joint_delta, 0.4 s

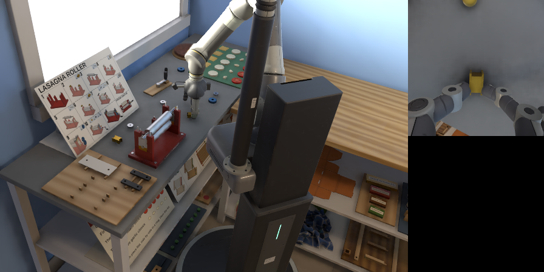R joints 22 33 37 124 -46 39 48, 487 81 886, 0 0 -100, 96 -28 0, 14, tips 0 -20 175, 30 111 168, 0 18 178, -30 111 168. Torso joints 778. Base. Camera -822 657 1870, 71 -35 -62, -38 -92 8

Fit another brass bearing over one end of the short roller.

R512483515501514516481486t500522490i500488507m500467482r500487508 B500500500
